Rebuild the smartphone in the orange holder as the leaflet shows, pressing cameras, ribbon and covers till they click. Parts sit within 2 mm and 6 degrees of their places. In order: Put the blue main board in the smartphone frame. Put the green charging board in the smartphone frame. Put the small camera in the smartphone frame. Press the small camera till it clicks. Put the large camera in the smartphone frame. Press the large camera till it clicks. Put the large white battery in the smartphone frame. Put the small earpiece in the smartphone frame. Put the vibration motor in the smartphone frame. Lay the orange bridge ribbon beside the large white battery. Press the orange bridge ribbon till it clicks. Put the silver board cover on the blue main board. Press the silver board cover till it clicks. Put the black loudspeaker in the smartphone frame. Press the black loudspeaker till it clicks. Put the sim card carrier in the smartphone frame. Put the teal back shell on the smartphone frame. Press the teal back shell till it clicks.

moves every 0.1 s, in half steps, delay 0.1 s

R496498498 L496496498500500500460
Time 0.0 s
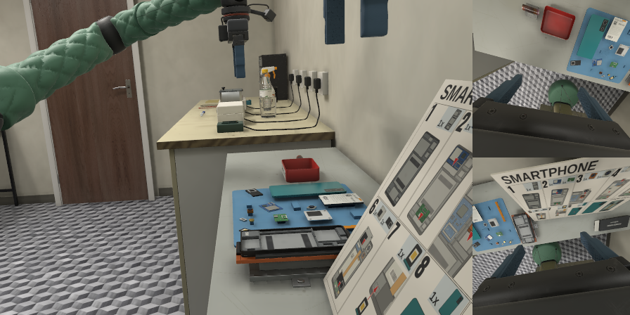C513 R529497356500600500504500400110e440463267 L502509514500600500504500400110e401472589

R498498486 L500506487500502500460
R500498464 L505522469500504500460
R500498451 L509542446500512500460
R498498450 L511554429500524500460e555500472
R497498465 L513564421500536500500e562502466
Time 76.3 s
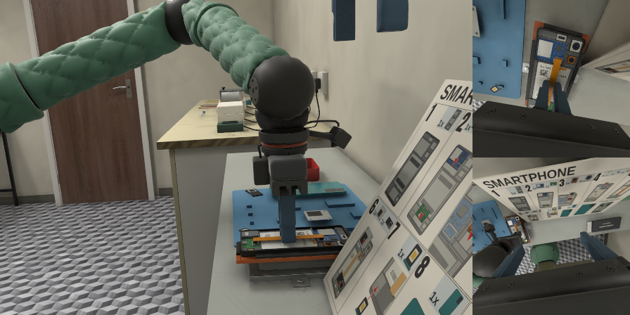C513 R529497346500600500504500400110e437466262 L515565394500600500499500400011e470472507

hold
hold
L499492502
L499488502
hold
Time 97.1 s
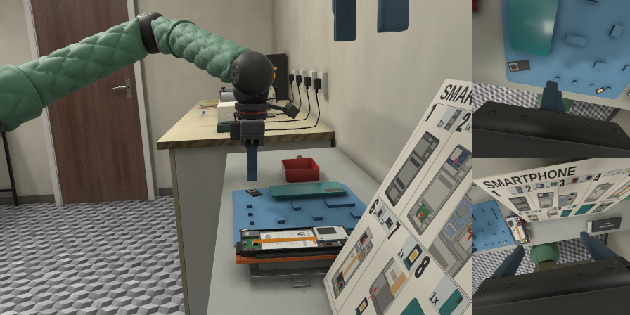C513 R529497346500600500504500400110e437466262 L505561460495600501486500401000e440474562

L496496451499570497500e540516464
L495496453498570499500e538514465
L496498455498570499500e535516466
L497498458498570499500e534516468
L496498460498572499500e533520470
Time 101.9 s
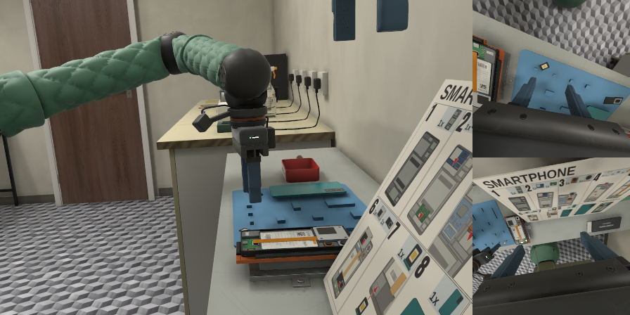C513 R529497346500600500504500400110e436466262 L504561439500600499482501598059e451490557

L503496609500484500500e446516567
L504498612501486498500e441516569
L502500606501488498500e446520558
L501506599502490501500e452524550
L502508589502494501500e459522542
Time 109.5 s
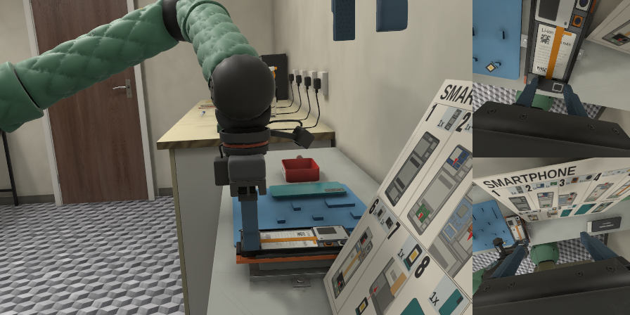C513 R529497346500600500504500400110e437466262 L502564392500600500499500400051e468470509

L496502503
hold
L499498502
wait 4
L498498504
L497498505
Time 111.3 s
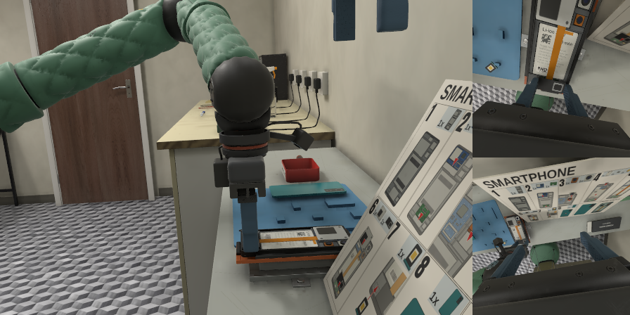C513 R529497346500600500504500400110e437466262 L502565393500600500499500400051e469470509

hold
L499496502
L499494502
L499490502
L497490501
hold
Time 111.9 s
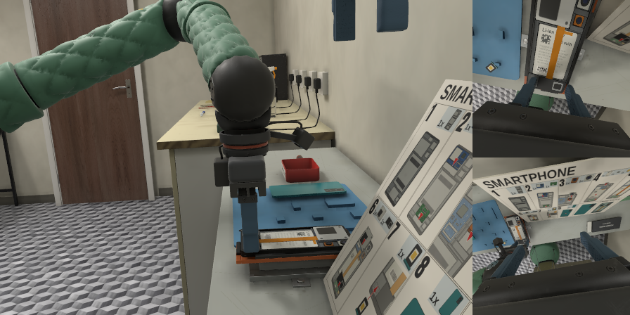C513 R529497346500600500504500400110e437466262 L502564393500600500499500400058e468470509

hold
hold
L498496504500500500460
L498496504500500500460
L497496501500500500460
L497498501500500500467
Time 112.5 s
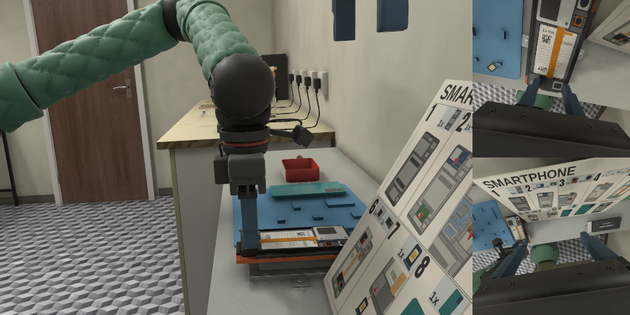C513 R529497346500600500504500400110e437466262 L502563393500600500499500400023e468470509

hold
hold
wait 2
L497500501
L499508502
L499514502e511514488
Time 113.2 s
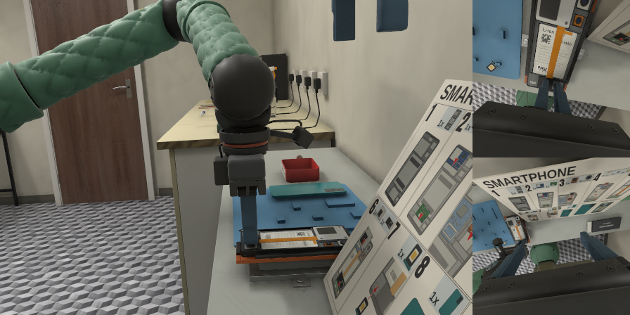C513 R529497346500600500504500400110e437466262 L502565393500600500499500400012e469470509

L499516502
L499524502
L499530502
L499534502
hold
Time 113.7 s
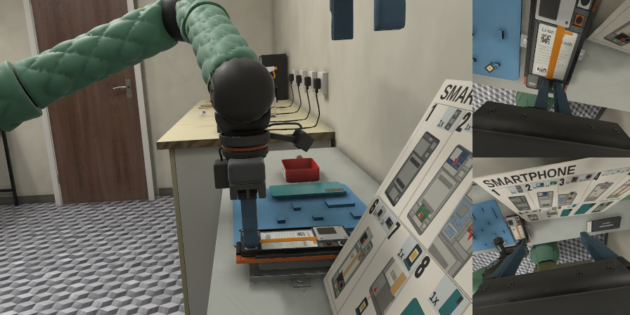C513 R528497346500600500504500400110e437466262 L502565393500600500499500400012e469470508

L499520502
L499498502
L497482510
L497468523e490490515
L492464534
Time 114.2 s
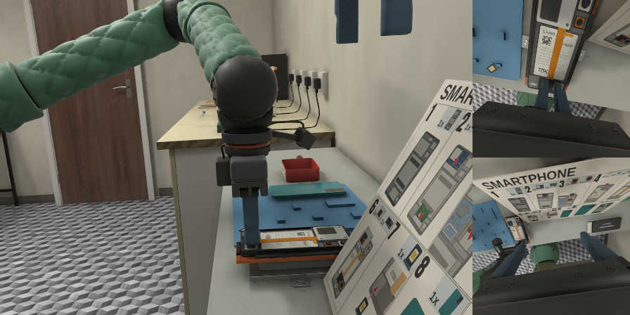C513 R529498346500600500504500400110e437466262 L502562395499600500499500400012e468469511

L492478538
L494494530
L499500515
hold
hold
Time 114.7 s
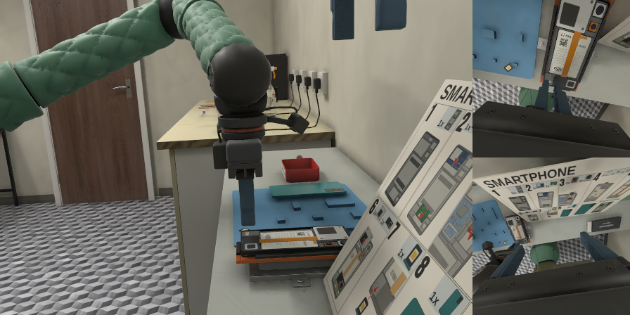C513 R529497346500600500504500400110e437466262 L502560400500600500499500400012e465468516

hold
L498496517500506500514
L499496533500514500500
L500498540499522497500
L499500538499530497500e497516528
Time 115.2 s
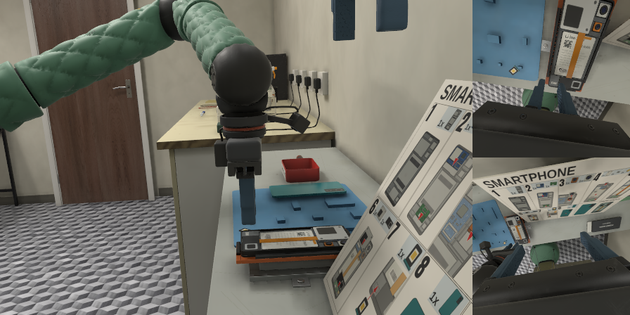C513 R529497346500600500504500400110e437466262 L502560406500600500489500401026e464469522

L500500531501534498500e500520522
L500498527500534500500e500522522
L500500527498534499500e500524522
L500498527499536497500e499522524
L499500529499536497500e499524524
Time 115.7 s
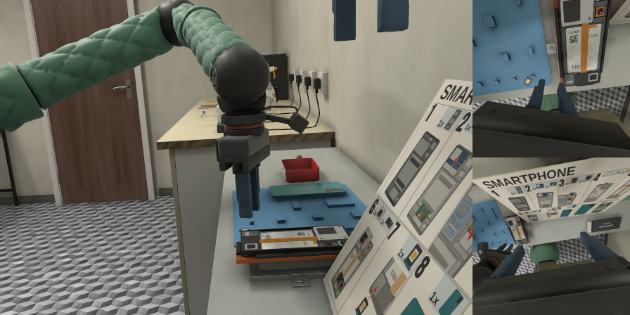C513 R529497346500600500504500400110e437466262 L502561413502600499458500409026e462472530

L499502529498534499500e499528524
L502504532498534499500e497528528
L501508534498534499500e495526527
L499512533498526499500e496526525
L498518530500518500500
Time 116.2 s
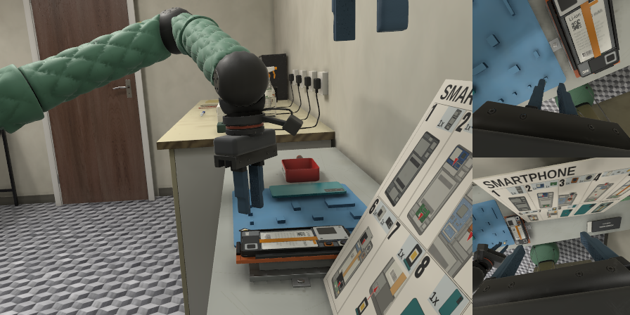C513 R529497346500600500504500400110e437466262 L503563421502600497433499426026e459477538

L498520521
L499520511
L498512504
hold
hold
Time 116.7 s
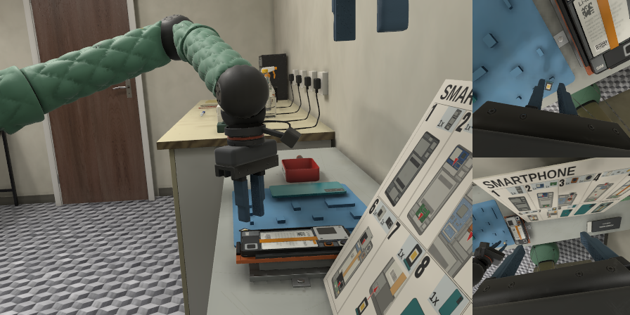C513 R529497346500600500504500400110e436466262 L503567424502600497430499429026e459480540

L499514502499502497500
L499532502
L499534502499502497500
L498524499
L497512501
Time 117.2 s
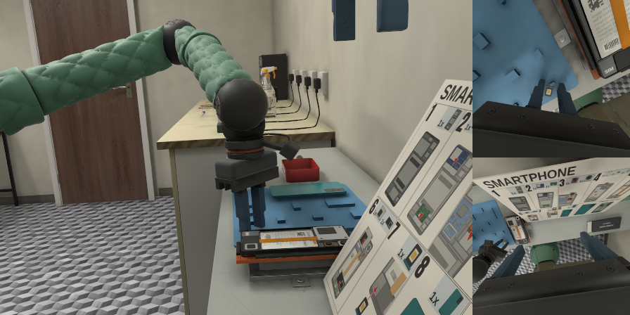C513 R529497346500600500504500400110e437466262 L503574424503600497429500430026e460484540

hold
hold
hold
L497498501500500500497
hold
hold
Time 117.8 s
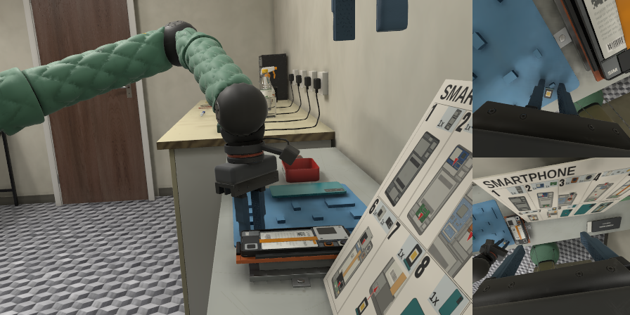C513 R529497346500600500504500400110e436466262 L503574424503600497429500430025e460484540

L499498502500500500497
hold
L499498502500500500497
hold
L497498501498500499497
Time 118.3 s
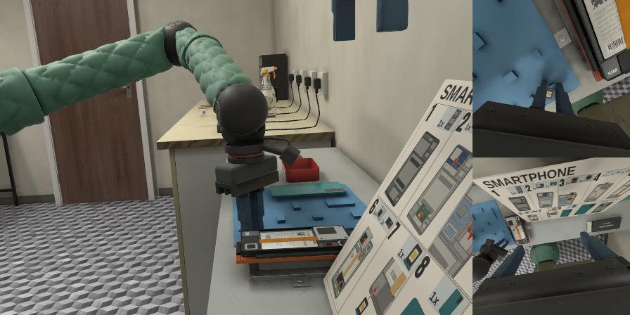C513 R529497346500600500504500400110e436466262 L503574424503600497429500430018e461484540

hold
L496498503500500500497
L497494501e505498491
L497474501
L496450498500502500497
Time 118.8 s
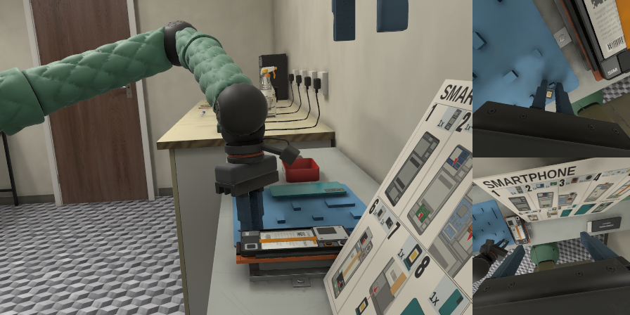C513 R529497346500600500504500400110e436466262 L503574424503600497429500430017e460482540

L490442488500504500500
L484446478500510500500
L484464478500522500500e508490479
L487480482500536500500
L488488485500548500500
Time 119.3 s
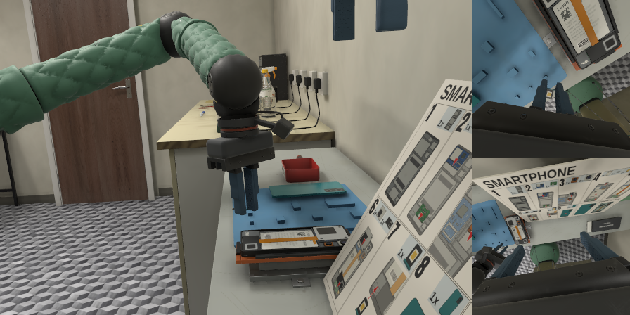C513 R529497346500600500504500400110e437466262 L501562419503600497421500439017e459478538

L488490485500560500500
L488494485500568500500e516522486
L488494485502572501500e517520484
L488494485502574501500e518524482
L488496485500574500500e517526484
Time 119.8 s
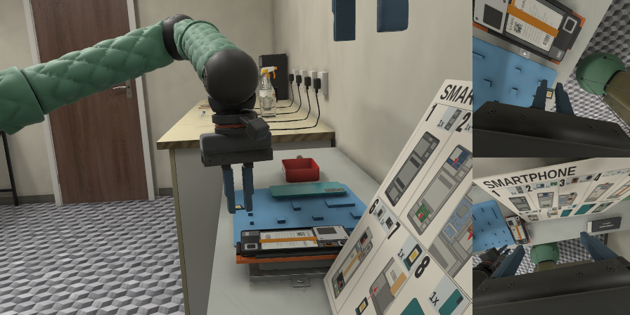C513 R529497346500600500504500400110e436466262 L498561415500600497400500495017e462481535

L489498486501574498500e517526484
L488498487501574498500e516526486
L488498487501574498500e515524483
L489498486501574498500e516522481
L488498485500574500500e516522481
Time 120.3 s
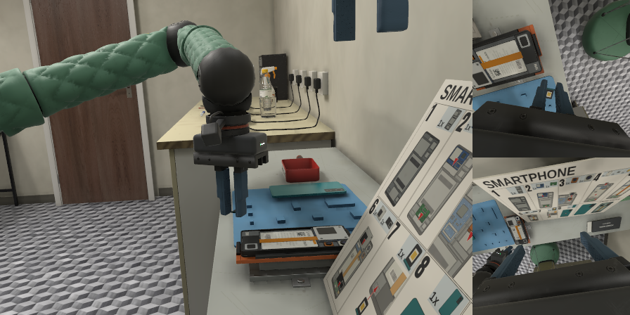C513 R529497346500600500504500400110e437466262 L495561411499600498420500560017e465486532

L488498485500572500500e516524481
L488500485501572498500e515524483
L488502483501572498500e516522477
L487502482501562498500
L486502484499550497500
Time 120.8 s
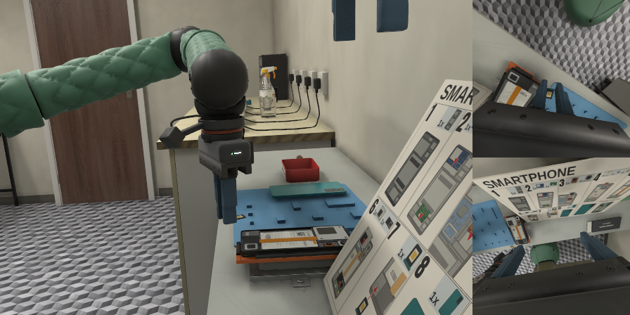C513 R529497346500600500504500400110e437466262 L493561406499600500474500597017e468489528

L486506484498540499500
L488512487500526500500
L491518491500512500500
L494520495
L496512498e506510492
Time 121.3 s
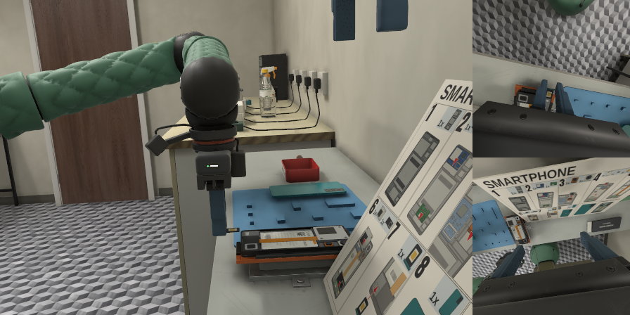C513 R529497346500600500504500400110e437466262 L490565402499600500501500600017e470493525

hold
hold
hold
L499498502501502498500
L501498503501504498500
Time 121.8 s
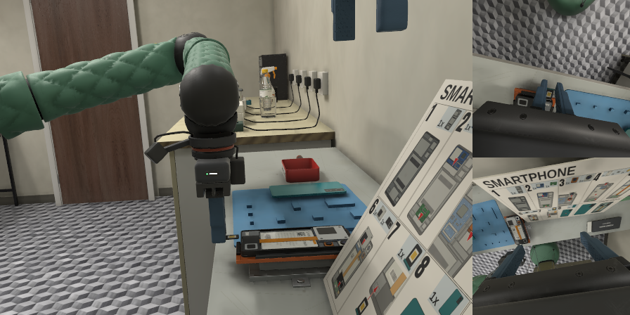C513 R529497346500600500504500400110e437466262 L490566402499600500501500600017e470493525

L504496502
L505496503
L504498502
hold
hold
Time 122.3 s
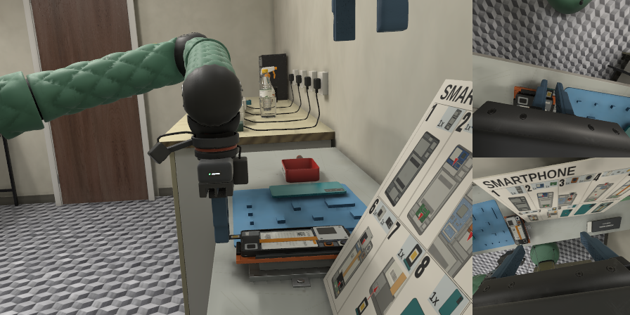C513 R529497346500600500504500400110e437466262 L491566402500600500502500600017e471493525

hold
L502496501
L506496501
L508498502
L508498502
L505498503
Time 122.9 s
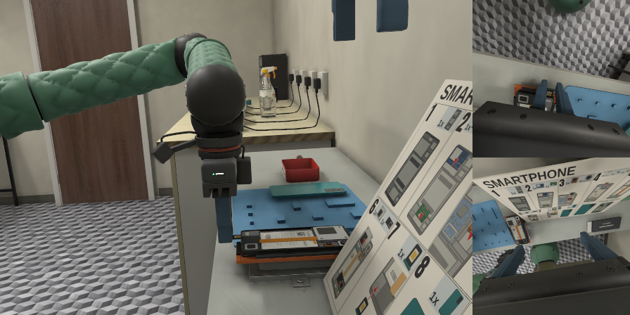C513 R529497346500600500504500400110e437466262 L493567402500600500502500600017e471493525

hold
hold
hold
L497496501500500500505
hold
hold
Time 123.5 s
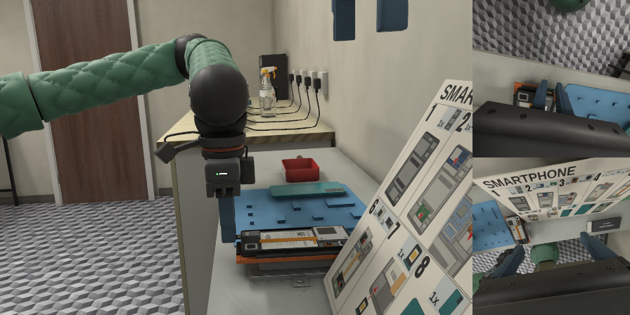C513 R529497346500600500504500400110e437466262 L494566402500600500502500600022e471493525

hold
L495498502
L487502503
L487502503
hold
hold
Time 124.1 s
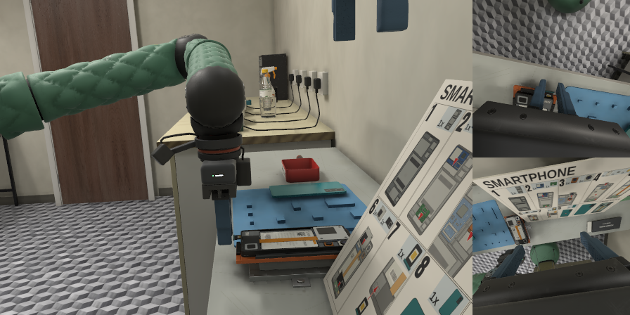C513 R529497346500600500504500400110e437466262 L492567402500600500502500600022e471494525

hold
L497496501500500500478
hold
hold
hold
L501498503
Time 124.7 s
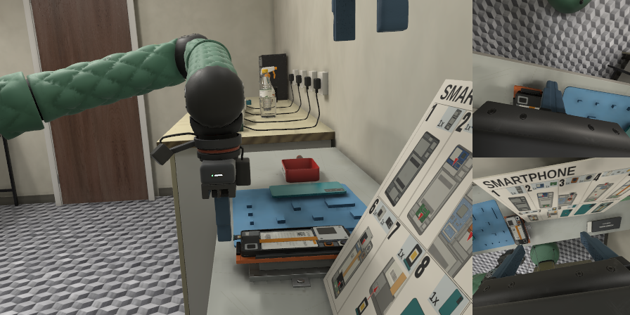C513 R529497346500600500504500400110e437466262 L492567402500600500502500600000e471493525

L510498503
L515498501498500499500
L515496501
L511496501
hold
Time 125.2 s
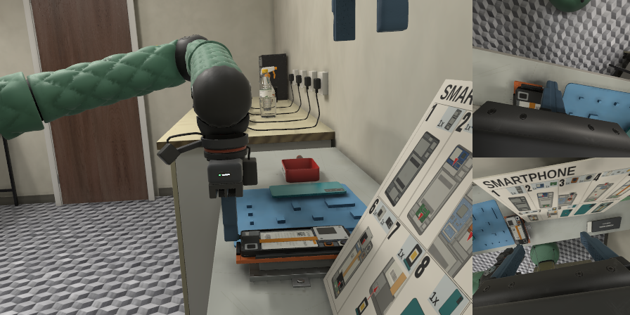C513 R529497346500600500504500400110e437466262 L495567402500600500502500600000e471494525

L496492503
L487480503e499492497
L487472509e496488504
L496468521e492494516
L509474531e490502524
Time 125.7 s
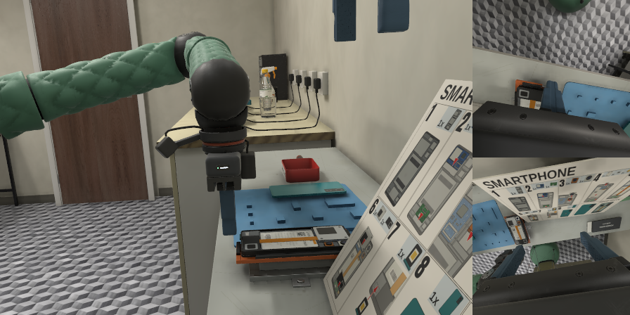C513 R529497346500600500504500400110e437466262 L494563403500600500502500600000e469491527

L514486534e491506522
L510496525e495506513
L503498513e501508503
hold
hold
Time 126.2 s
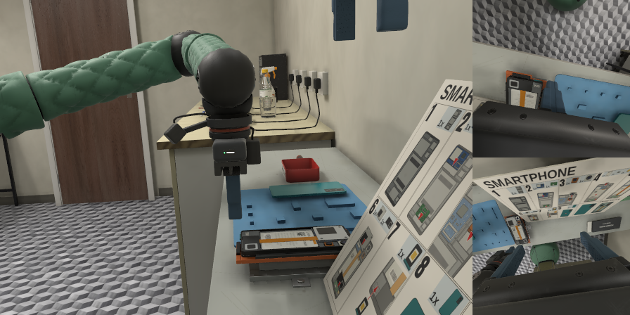C513 R529497346500600500504500400110e436466262 L496561409500600500502500600000e467491531

hold
L509496522500500500540
L522496545500500500540
L535496567499500502540
L545496583500500500540e476516553
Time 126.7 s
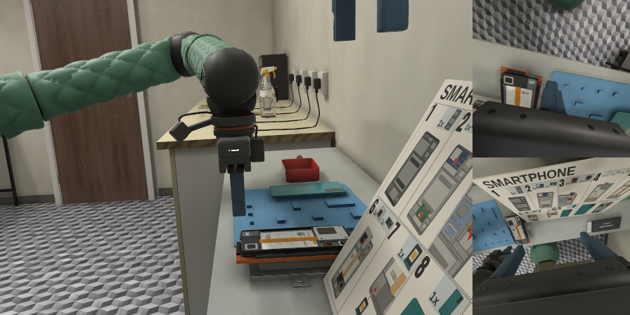C513 R529497346500600500504500400110e437466262 L500561415500600500502500600019e464493538

L550496592500498500540e471510553
L551496593500498500539
L550498595500498500500
L550498592e473516545
L551498593500498500500
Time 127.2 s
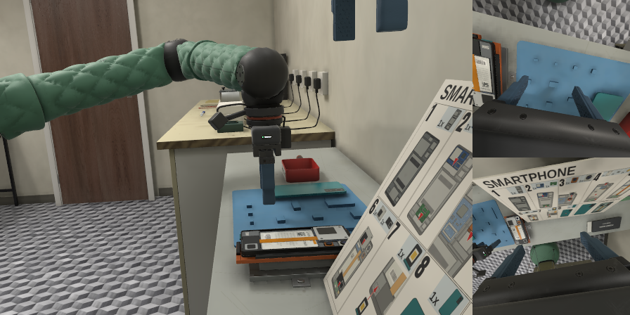C513 R529497346500600500504500400110e436466262 L514561439499600499501501600087e455495553

L550496592500496500500
L550498595e480518530
L550498592501498498500e484512523
L545500583e489514517
L541504574e490516515
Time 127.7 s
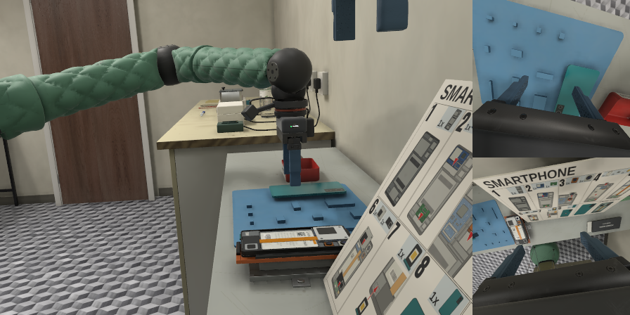C513 R529497346500600500504500400110e436466262 L528561464499600499499501600087e448498563

L532508561
L525510548
L516512530
L508514515
L502510505
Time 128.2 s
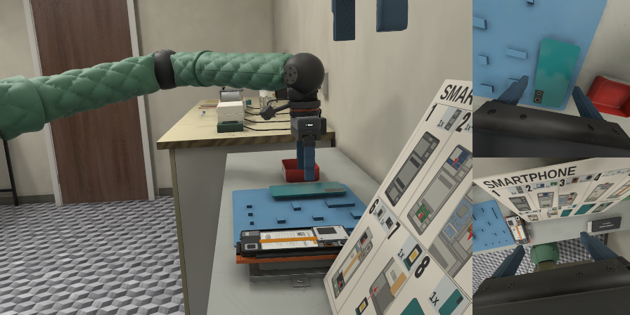C513 R529497346500600500504500400110e436466262 L536564477499600499499501600087e445501566

hold
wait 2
L497496501
L497500501
L496514500500498500500
L496528500501498498500
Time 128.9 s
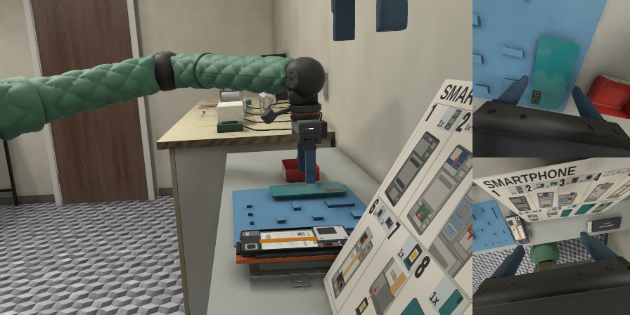C513 R529497346500600500504500400110e436466262 L536566477500600499499501600087e445502566

L496532500e512514490
L498526499
L498512499
hold
hold
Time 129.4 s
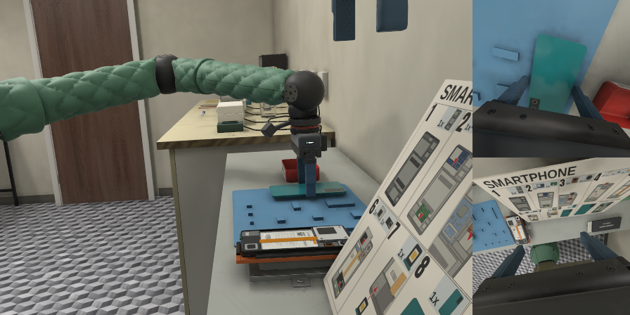C513 R529497346500600500504500400110e436466262 L536572477500600500498500600087e446504566

L497498501500500500497
hold
hold
L497496501500500500497
hold
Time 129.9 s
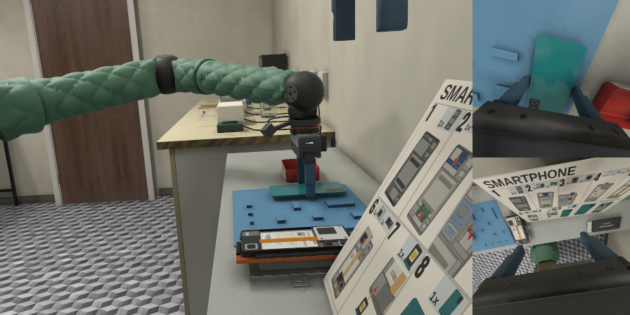C513 R529497346500600500504500400110e436466262 L536572477500600500498500600081e446504566

L497498501500500500497
hold
L498498499500500500497
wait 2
L497494501500500500497
L497476496
L495456488
